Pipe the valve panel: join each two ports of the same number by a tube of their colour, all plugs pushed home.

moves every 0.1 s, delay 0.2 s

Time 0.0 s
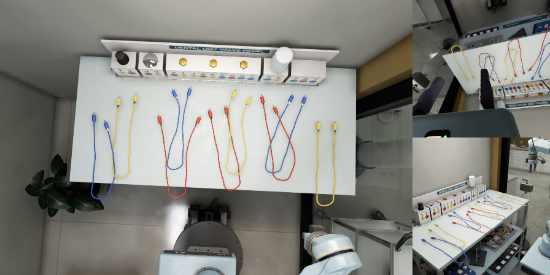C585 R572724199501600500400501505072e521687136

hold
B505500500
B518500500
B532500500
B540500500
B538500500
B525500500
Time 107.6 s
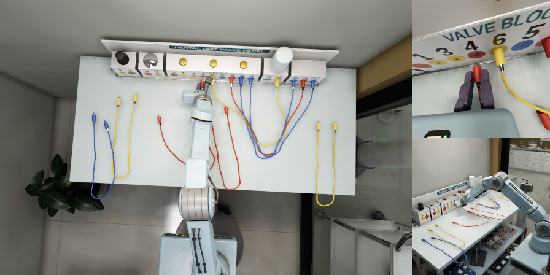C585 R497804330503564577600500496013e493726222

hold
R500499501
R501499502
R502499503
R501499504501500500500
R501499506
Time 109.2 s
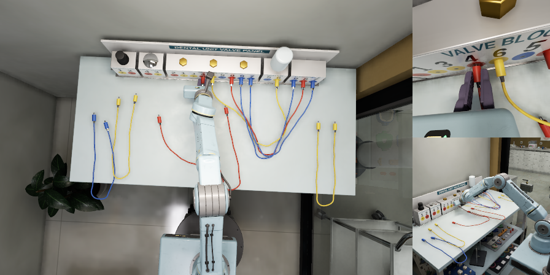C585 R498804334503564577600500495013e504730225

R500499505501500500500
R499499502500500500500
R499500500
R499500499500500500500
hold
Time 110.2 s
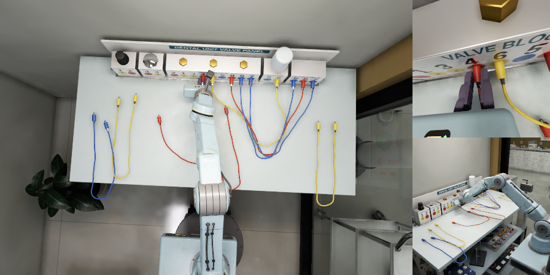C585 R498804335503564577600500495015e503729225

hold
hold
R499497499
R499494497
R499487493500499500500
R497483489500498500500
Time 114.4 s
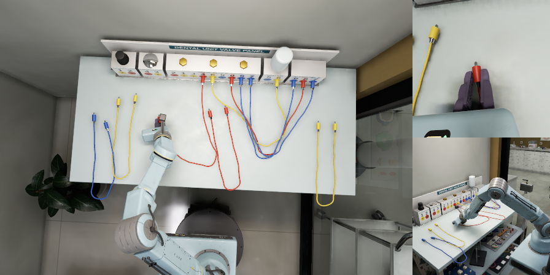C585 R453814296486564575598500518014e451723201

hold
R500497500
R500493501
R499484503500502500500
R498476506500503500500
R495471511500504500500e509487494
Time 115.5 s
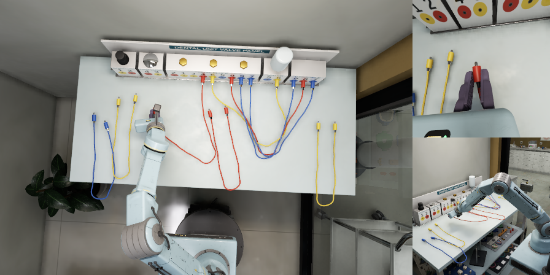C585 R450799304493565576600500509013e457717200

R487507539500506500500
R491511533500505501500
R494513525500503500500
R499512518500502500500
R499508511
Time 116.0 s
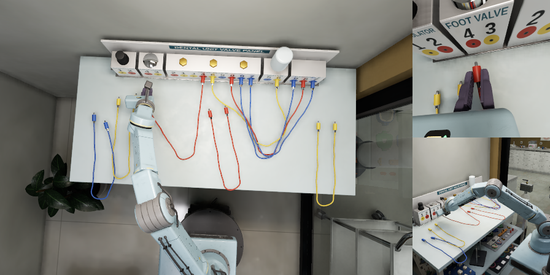C585 R443800325502565576600500497013e462731216

R499503508e506508508
R500501505e506504505
R500500503e503502502
Re500501501
hold
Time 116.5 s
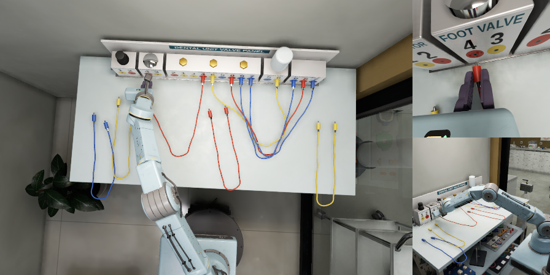C585 R442804332504565576600500495013e465738222

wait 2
R500500501
R501500502501500500500
R501500504
R500499505
R501499507
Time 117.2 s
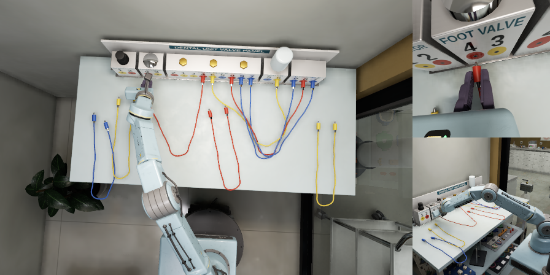C585 R443804332504564577600500495013e465739222

R501500508
R501500508501501500500
R502500508
R503499510502501500500
R504499513
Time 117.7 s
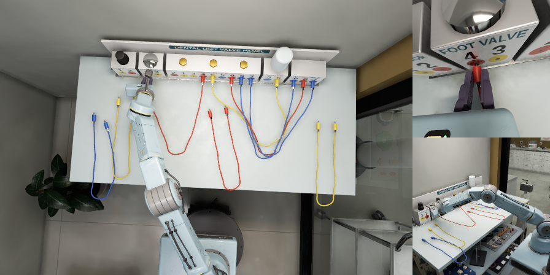C585 R443804336504564577600500495013e466742224

R504499513
R504499514
hold
hold
R503500507
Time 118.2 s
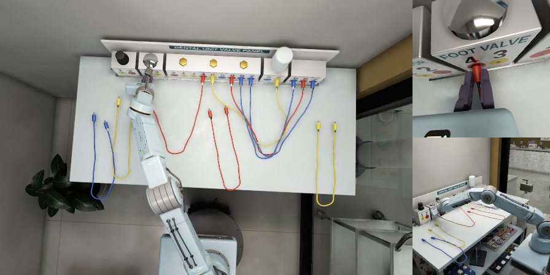C585 R443804337504564577600500495013e467744226

R502500504502500500500
R501500501501500500500
R500500499500500500500
R500500499
hold
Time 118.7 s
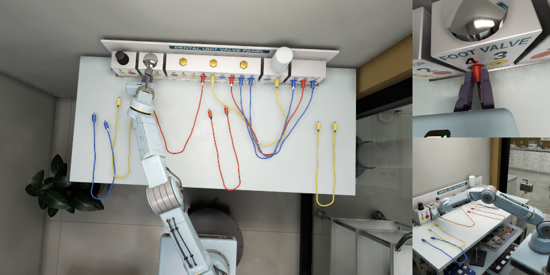C585 R443804337503564577600500495013e467743225

R500500499
hold
R500500498499500500512
hold
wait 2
R499499500
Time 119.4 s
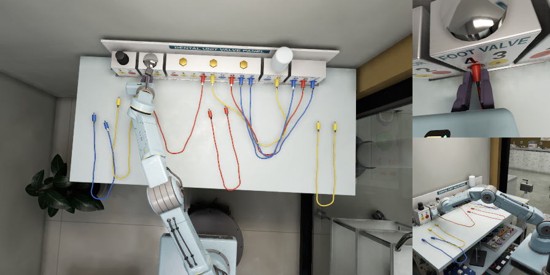C585 R443804337503564577600500495021e467743225

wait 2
R499496499
R500493497
R499485492
R496481487
R487481480
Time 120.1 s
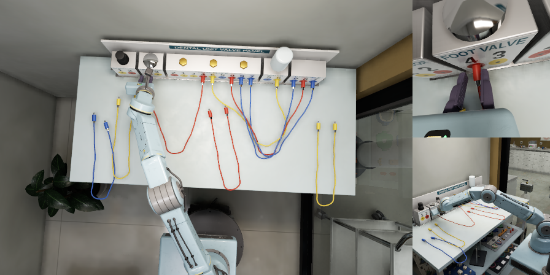C585 R443802336503564577600500495026e468741225

R478487473500501499500
R467493469
R461497467500501500500
R460501467
R460504468
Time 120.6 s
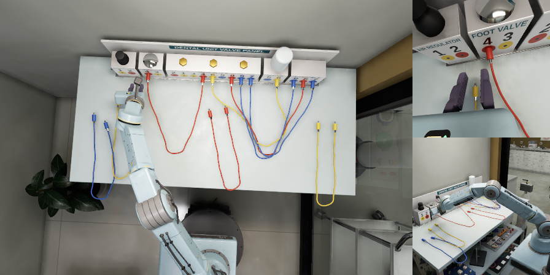C585 R433794324504564577600500495026e461731215

R466510473
R474517478500501500500
R483519486
R490518492
R496511497
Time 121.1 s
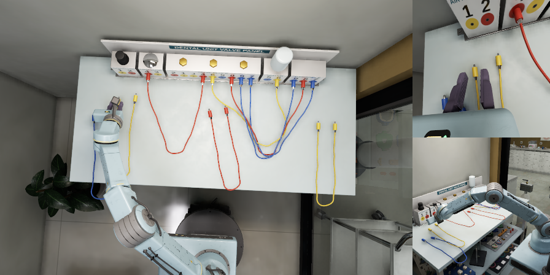C585 R414798308505564577600500494026e446730204

R498505499
R500502500
hold
hold
hold
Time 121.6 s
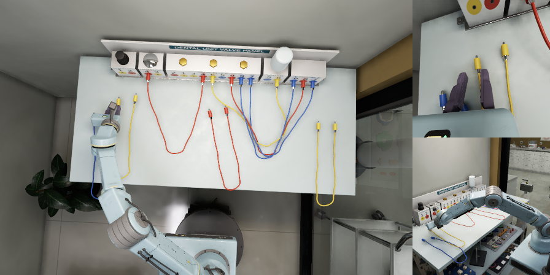C585 R411804306505564577600500494026e442733202

R500503504
R501507509
R501513514499500500500
R500517516
R500518514
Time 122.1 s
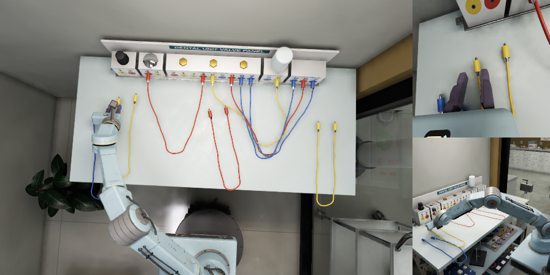C585 R411806309505564577600500493026e443735204

R499515508
R500510504
R500507502
R499502501
R498500500
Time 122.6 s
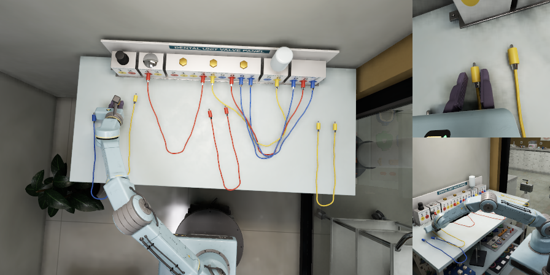C585 R411814314505564576600500493026e443743210

hold
hold
R500501500500500500475
hold
hold
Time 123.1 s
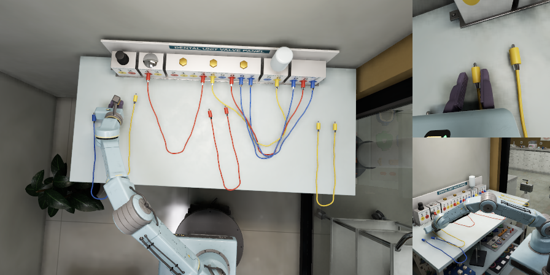C585 R411814314505564576600500494025e443744210

hold
hold
hold
hold
hold
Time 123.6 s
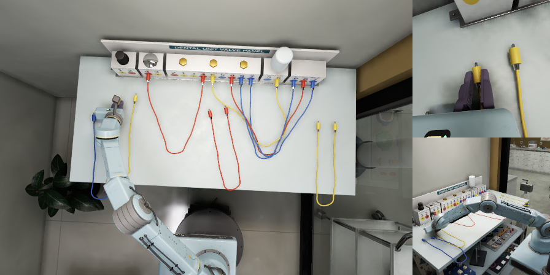C585 R411814314505564576600500494014e442744211

R500496500
R501491501500500502500
R503483506500499505500
R505477513500499509500
R508478523501499513500
R510484530501499514500
R509492532501499512500
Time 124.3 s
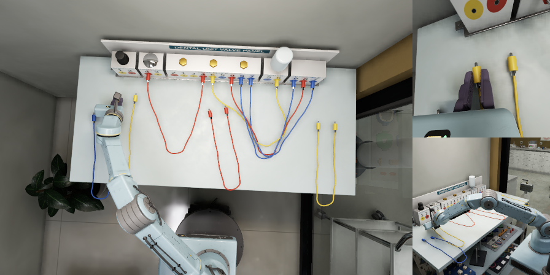C585 R412807317500565576600507494014e447740212

R506499527501499509500
R503502519501499506500
R502501513
R501500507
R499501503
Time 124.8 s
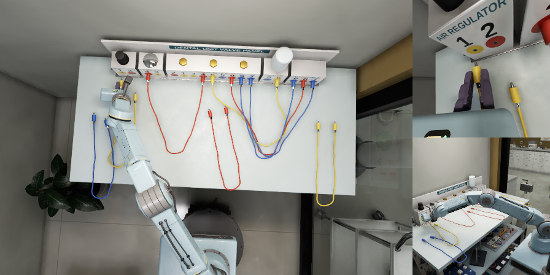C585 R416804331486562577596527496014e459746223

R500500501
hold
hold
hold
R500500502
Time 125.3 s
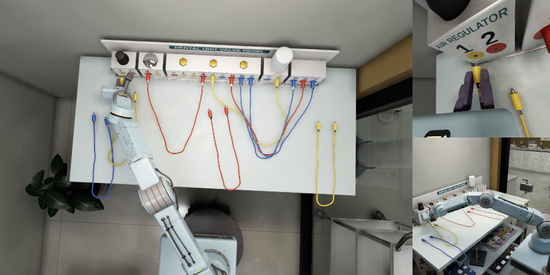C585 R416804333486562577596527496014e460748225

R500500504
R501501506500501501500
R501500507
R501501506
R501501506
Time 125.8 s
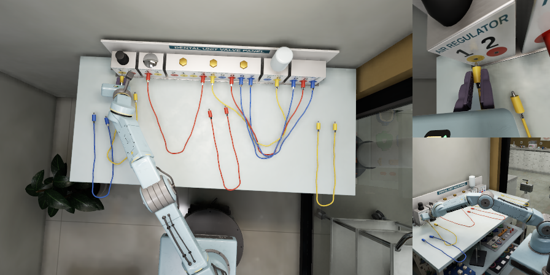C585 R416804335486562577596528495014e461750226

R501500506501500500500e505508506
R502499506e506507505
R503500507e503508505
R503500509501501499500e501511504
R504500511
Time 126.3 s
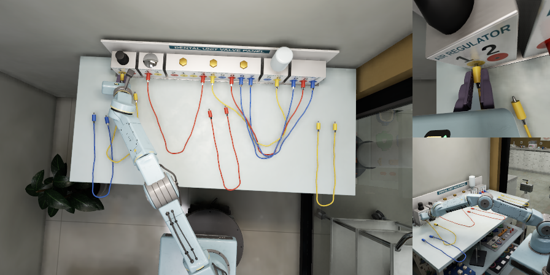C585 R416804337485562577596528496014e463754228

R504501512
R505501513502502500500
R505501513
hold
hold
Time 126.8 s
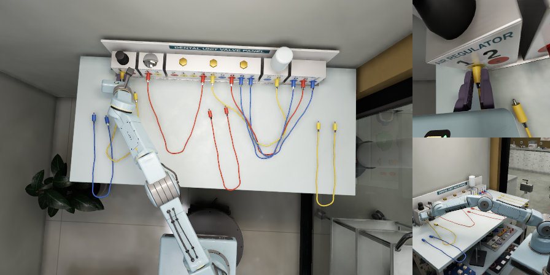C585 R416804339486562578596527495014e463757229

R503500507501501500500
R502500505501500500500
R501500502
R500500500500500501500
R500500500
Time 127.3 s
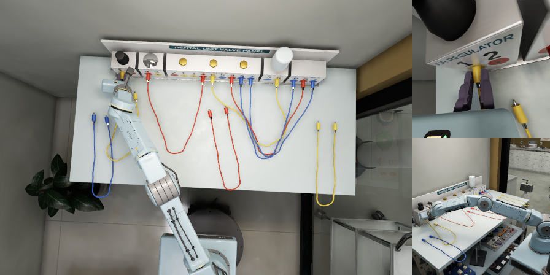C585 R416804339486562577596527496014e463757230

R500500500
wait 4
R498500499
hold
hold
R498500499500500500511
hold
hold
hold
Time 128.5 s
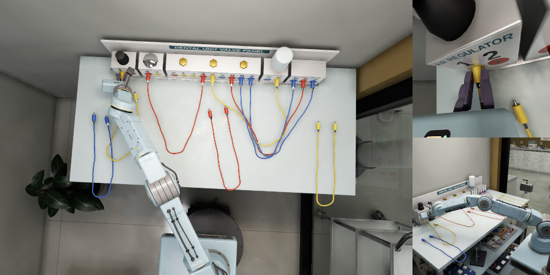C585 R416804339486562577596528495014e463756229

hold
hold
hold
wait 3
R499497498
R500494497500499500500
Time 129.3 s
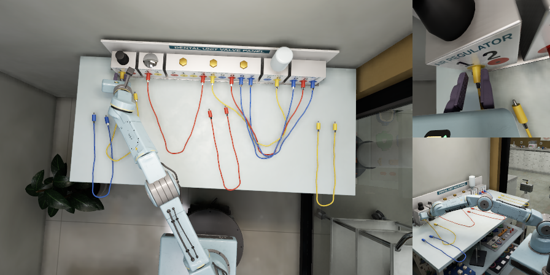C585 R417804339486562577596528495025e463756229

R502487493500498499500
R504480488501497497500
R508478480501495495500
R513484472500493492500
R519492466500491490500
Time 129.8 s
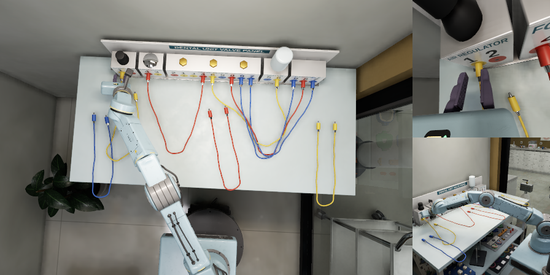C585 R418798335485562577597525499025e465749227

R521499463501490489500
R520509467501491490500
R517517473500492491500
R512520482500494493500
R507518489500496495500
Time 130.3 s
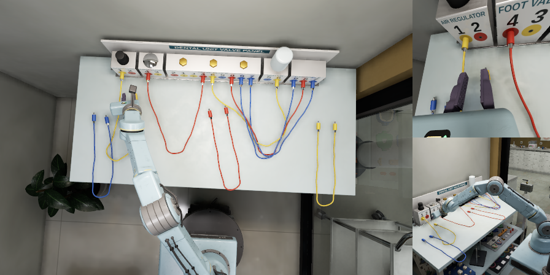C585 R428797317484563576599507516025e466726214

R502512494500498497500
R502506498
hold
hold
hold
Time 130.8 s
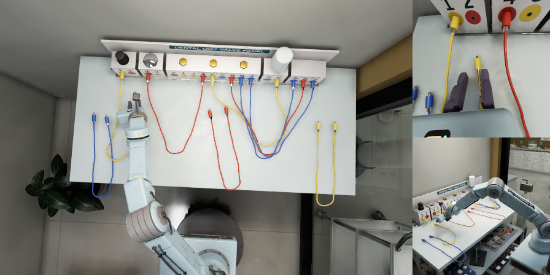C585 R431803313484564575598500521025e457725208

hold
hold
R500500501
hold
R501500501
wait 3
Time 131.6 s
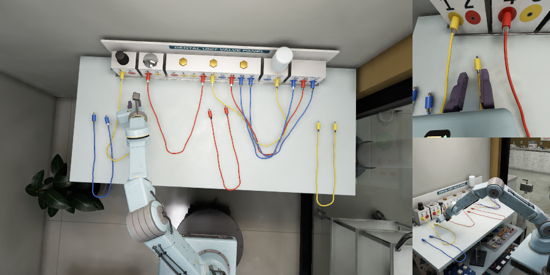C585 R431804313484564575598500521025e458726209

R499503503
R498507507500501500500
R497513512499502499500
R496517515499502499500
R497517513
R497515507
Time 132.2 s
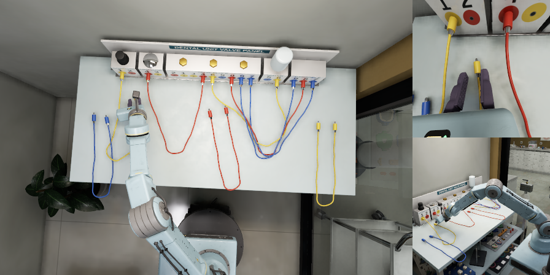C585 R430806316485565575598500520025e459729212

R498511503
R499507502
R499503500
R499501499500501500500
hold
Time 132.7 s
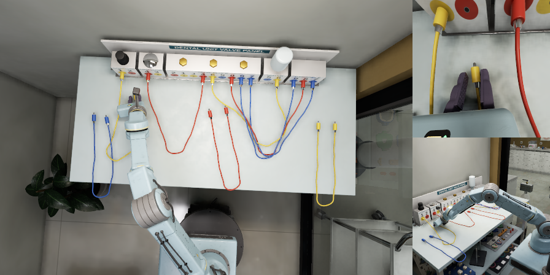C585 R429814320486565575598500519025e458736217

hold
hold
R500500500500500500475
hold
hold
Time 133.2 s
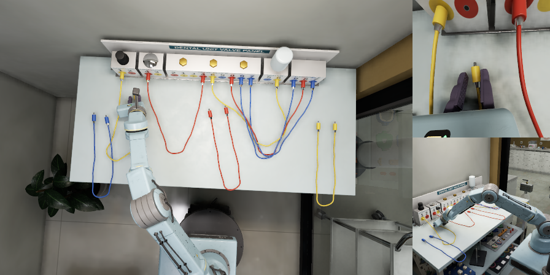C585 R428814320487565575598500518025e457736216

hold
hold
hold
hold
hold
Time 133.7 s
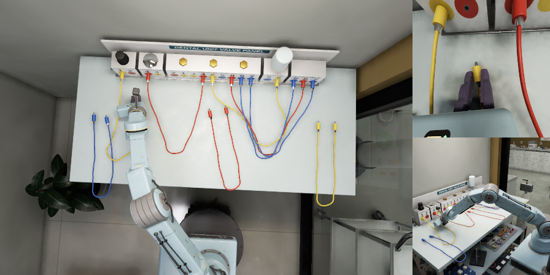C585 R428814320487565575598500518013e457736216

R500496500
R501492500
R505483500500501500500
R509475501500502500500
R513467501500503500500
R519465501500503500500
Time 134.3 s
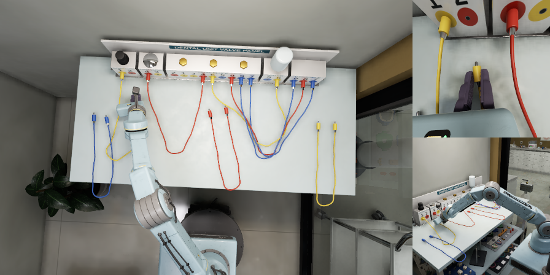C585 R430808320488565575599499517013e460733216

R527467501500504501500
R534473502500504501500
R540482503500504500500
R547489503500505500500
R549496503500505500500
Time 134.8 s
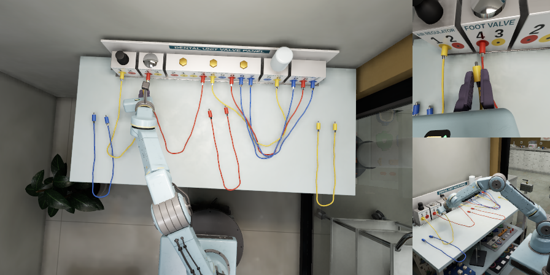C585 R447791321493565576600500509013e477721214

R549502504500505500500
R547508504500505500500
R543513505500505500500
R533520507500504500500
R522524509501503500500
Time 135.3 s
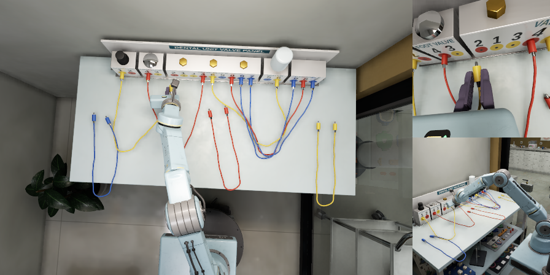C585 R472793323500564576600501500013e485718215

R510521511501503500500
R503516512
R503509511
R501504508
R499500504
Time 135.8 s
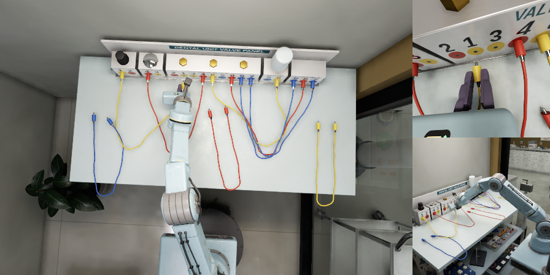C585 R478803328503564577600501496013e481725219

R500500502
R500500501
hold
hold
hold
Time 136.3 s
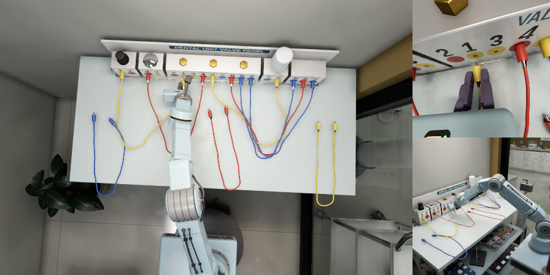C585 R478803330503564577600501496013e483727221

hold
R500500502
R500500504499500499500
R500500505
R501500507
R501500508e504507505
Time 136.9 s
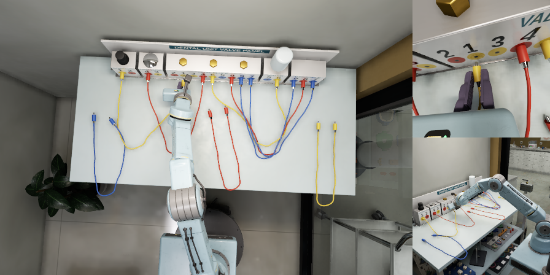C585 R478803331504564576600500495013e487728223

R502499510501501500500e502507505
R501499510e503508506
R502499513e503509506
R502500513502500500500e502509506
R502500514503501500500e501509506
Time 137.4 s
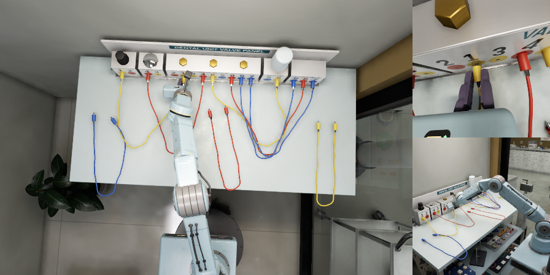C585 R479803334504565576600500495013e489731225

R502500514e499508505
hold
R501500507502500500500
R500500505501500500500
R500500502500500500500
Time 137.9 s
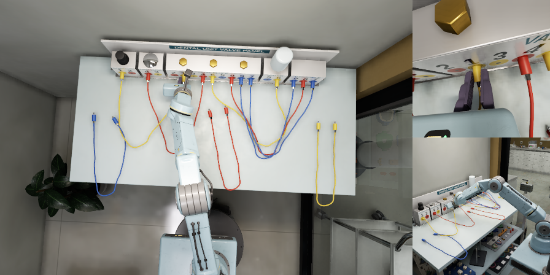C585 R479803335504565576600500495013e490732226

R499500499
R499500499500500500500
hold
hold
R499500499500499500512
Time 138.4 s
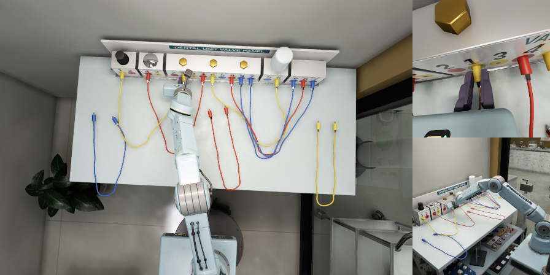C585 R479803335504565576600500495013e490731225

hold
hold
hold
hold
hold
